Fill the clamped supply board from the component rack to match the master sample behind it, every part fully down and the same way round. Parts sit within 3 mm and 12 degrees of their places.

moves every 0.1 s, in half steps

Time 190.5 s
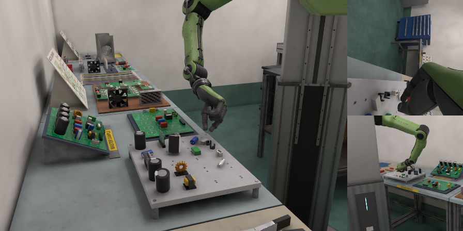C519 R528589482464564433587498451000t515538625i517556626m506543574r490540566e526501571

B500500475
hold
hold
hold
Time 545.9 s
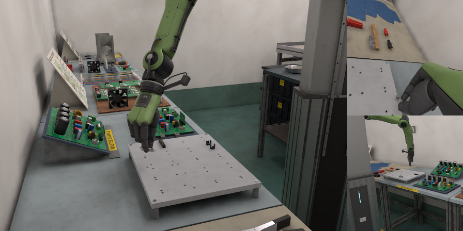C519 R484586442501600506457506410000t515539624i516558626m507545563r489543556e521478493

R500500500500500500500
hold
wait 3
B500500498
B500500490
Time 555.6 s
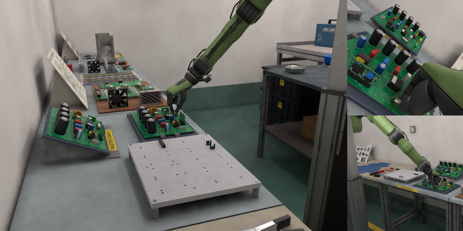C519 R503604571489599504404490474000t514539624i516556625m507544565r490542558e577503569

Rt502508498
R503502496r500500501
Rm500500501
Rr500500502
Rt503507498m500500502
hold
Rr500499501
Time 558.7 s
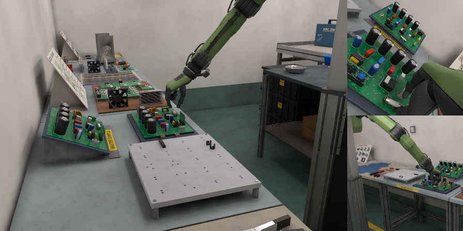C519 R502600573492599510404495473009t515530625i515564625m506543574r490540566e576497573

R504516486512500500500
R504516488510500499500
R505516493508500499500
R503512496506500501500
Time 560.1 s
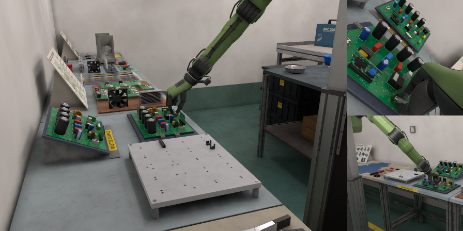C519 R503605571491598517404496473001t515536625i516560626m506543574r490540566e577503570

R502502502t500505500
Rt500505500
Rt500501499i501498499
R500500500t500507497i501490497m500500499r500500499
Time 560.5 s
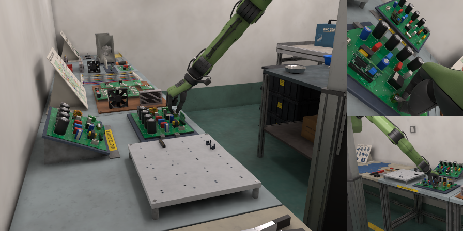C519 R503605571491598517404496473000t515539625i516561625m506544574r490540566e578503570

Rt501514494i503483494m500500497r500500497
Rt502519492i504479492
Rm500500497r500500497
Rm500500497r500500497
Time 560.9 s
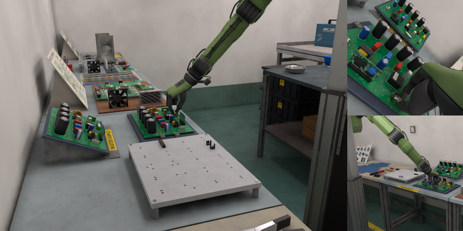C519 R503605572491598517404496473000t516540624i519559625m506544571r490540563e577503570

Rm500500497
Rm500500497r500500497
R502502498498498500500
R502502498494498501500m500500497r500501497
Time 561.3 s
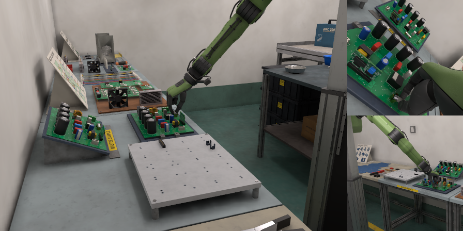C519 R503605572491598516404495473000t517540624i519559625m506544567r490540559e577503570

R502502498492500501500
R502502500488500502500m500500497r500501498
R504502501481498503500
R504502501477498505500t502518493m500501498r500501499
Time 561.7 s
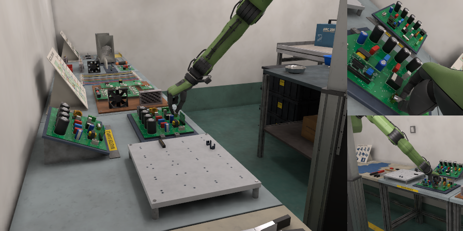C519 R503605572488599506404490473000t516541624i519559625m506544564r490541557e577504569

R504502501477498507500
R504502501476498509500
R502502500478498511500r500501499
R502502498482498511500
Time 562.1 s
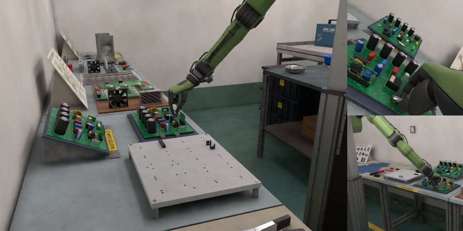C519 R503605572482598491405480474000t517541624i520559625m506545563r490543556e576508565

R503502496486498510500
R503502494491500507500
R501502494t503517493
hold
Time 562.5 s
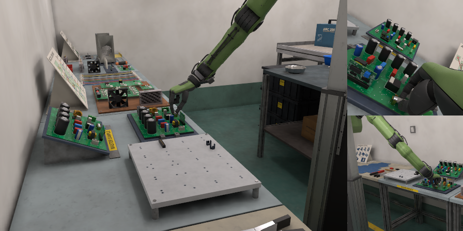C519 R503605572478597486406475475000t516541624i520559625m506545563r490543556e575511562

hold
R501502494
R501504496500500502500
R501504496t505518493
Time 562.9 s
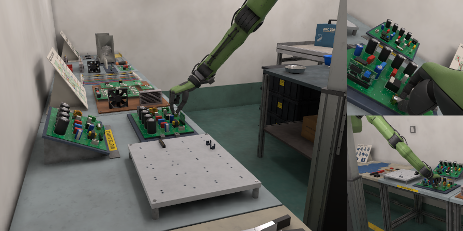C519 R503605572478596486406475475000t517540624i520558625m506545563r490543556e575511561

R503506496
R503508496
hold
hold
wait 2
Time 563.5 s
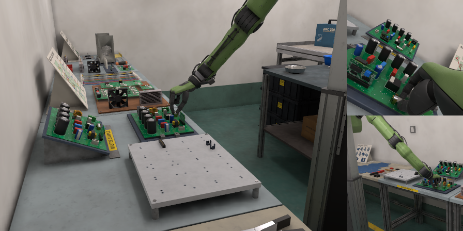C519 R503605572477596486407474475000t517541624i520558625m506545563r490543556e574512560

R503508494502500498500
R503510494
R503512494502500498500
hold
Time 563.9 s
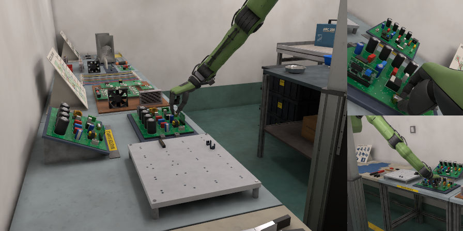C519 R503606572478597487406475475000t518541624i520558625m506545563r490543556e574512560

hold
Rt505517493
R503506496500500498500
R502502498501500496500
R502500498501500496500
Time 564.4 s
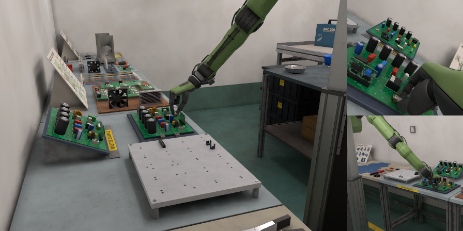C519 R503606572479597488406476475000t518541624i520558625m506545563r490543556e575511561

R503500496501500496500
hold
R505500497
hold
hold
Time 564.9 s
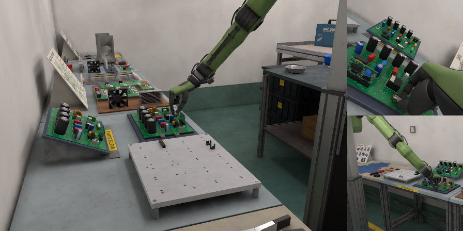C519 R503606572480597488406478475000t518541624i520558625m506545563r490543556e575510563

R500500500
hold
hold
Rt505517493i499480491
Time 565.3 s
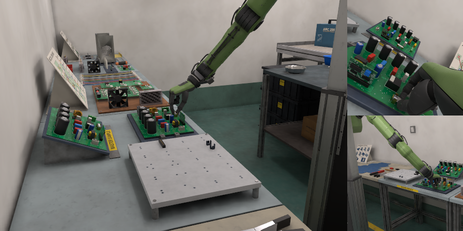C519 R503606572480597488406478475000t519541624i519558625m506545563r490543556e575510562

R500500500500500500500
Rt506517493i502482493
Rt505515494i502486495
Rt502510496i501491497r500500501
Rt500505498i500495498m500500501
R502502500t500502499i500498499m500500501r500500501
R504500501t500499500i500500499m500500499r500500499
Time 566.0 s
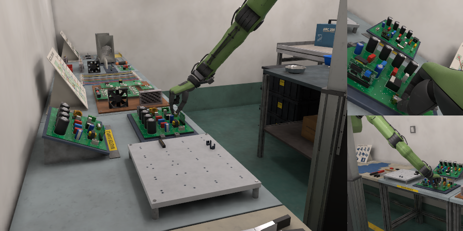C519 R503605572480597488406477475000t518540624i516558625m506545564r490543557e575510562

R504500503500500498500t501498500i500501500m500500499r500500499
R502498502t501497500i500502500
R500492502501500496500t500494500i499503500m500500501
R500486502501500494500t498492500i499505500m500500504r500498505
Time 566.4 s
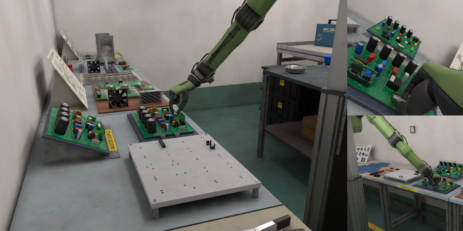C519 R504605572482598488405479475002t518537624i516562625m506545563r490543556e576509564

R497482504503500494500m500499504r500499505
R495478507503500494500t498496500i500501500m500499507r500500506
R494474511501500494500m500500505r500499505
R494476515t499499500m500501504r500499505
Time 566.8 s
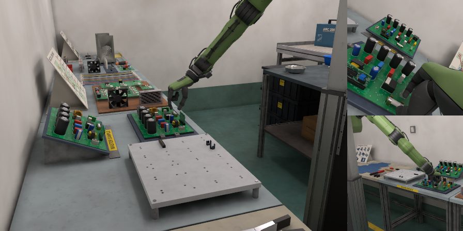C519 R503601574486598490405484475009t516530624i515565625m506543570r490542563e576503569

R497486510500500498500m500500502r500499503
Rm500500502
Rm500500502
Rm500500502
hold
Rt499497500i500502500m500500501
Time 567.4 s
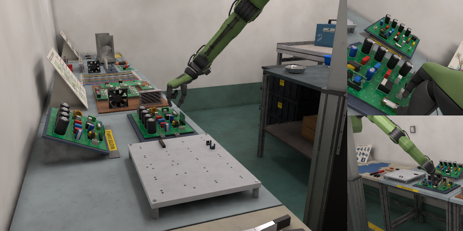C519 R503599575487599490404485475010t516530624i515565625m507544573r490541565e576501570

R503490507498498500500t499489500i500510500
R507476519494498497500t500481500i500518500
R511458536489496494500t500483500i500517500
R515446551483496493500
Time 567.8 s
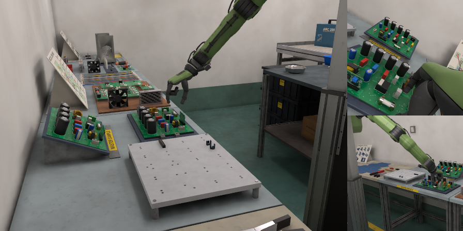C519 R504594579489598485405486474034t515514624i515581625m507544574r490541565e575498573

R517436559482496495500
R517430563482496495500
R517426563487494492500
R521426566494494487500
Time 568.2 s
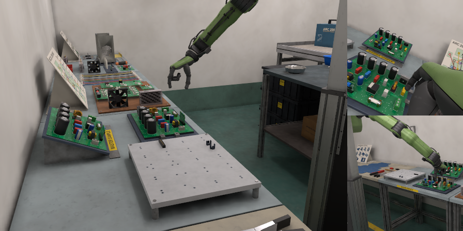C519 R508580592494596474405487472040t515509624i515584625m507544574r490541565e572492575

R519430561500496484500
R518438553504496484500
R513458534506498489500
R506480515
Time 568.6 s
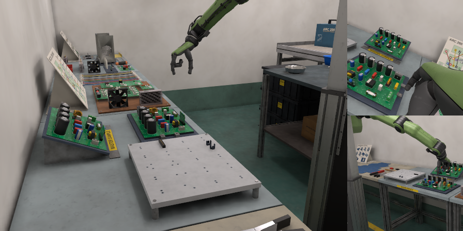C519 R511568603504597476405497470040t515509624i515584625m507544574r490541565e569483578

hold
hold
hold
hold
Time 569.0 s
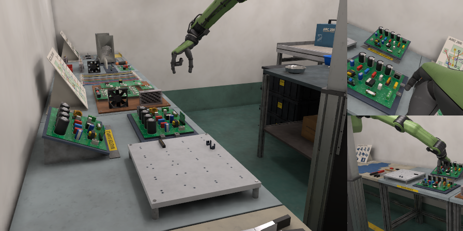C519 R512567603505597476405497470040t515509624i515584625m507544574r490541565e569483578

hold
hold
hold
hold
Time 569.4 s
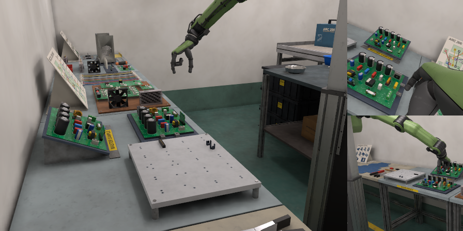C519 R512567603505597476405497470040t515509624i515584625m507544574r490541565e569483578

done
